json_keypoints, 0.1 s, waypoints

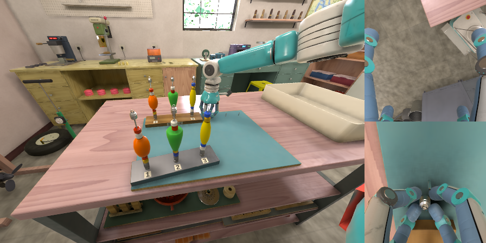R 522 -423 27, 0 -1 -100, -38 93 -1, 17, tips 0 -15 123, 15 0 123, 0 15 123, -16 0 123. L 476 258 403, 0 0 -100, 0 -100 0, 126, tips 0 73 123, 73 0 123, 0 -73 123, -73 0 123. Base. Head -32 34. Camera 151 -46 341, 70 -43 -57, -52 -85 0
{"right": {"points": [522.7, -422.3, 147.2, 529.3, -440.5, 27.3, 515.3, -406.1, 27.1], "thumb": [0.0, -15.3, 123.1], "index": [15.3, 0.0, 123.2], "middle": [0.0, 15.3, 123.5], "ring": [-16.0, 0.0, 123.5]}, "left": {"points": [476.3, 258.0, 523.4, 476.1, 185.0, 403.4, 475.6, 331.1, 403.5], "thumb": [0.0, 72.7, 123.1], "index": [72.8, 0.0, 123.1], "middle": [0.0, -72.8, 123.1], "ring": [-72.8, 0.0, 123.1]}, "base": [0.0, 0.0, 0.000], "head": [-0.551, 0.601]}

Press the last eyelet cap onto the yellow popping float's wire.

{"right": {"points": [523.5, -421.7, 145.2, 527.0, -430.9, 25.2, 519.5, -412.4, 25.2], "thumb": [0.0, -10.8, 123.1], "index": [10.9, 0.0, 123.2], "middle": [0.0, 9.9, 123.5], "ring": [-10.5, 0.0, 123.5]}, "left": {"points": [475.7, 258.3, 523.3, 475.6, 185.3, 403.3, 475.5, 331.4, 403.3]}, "base": [-0.8, 0.0, -0.001], "head": [-0.536, 0.599]}
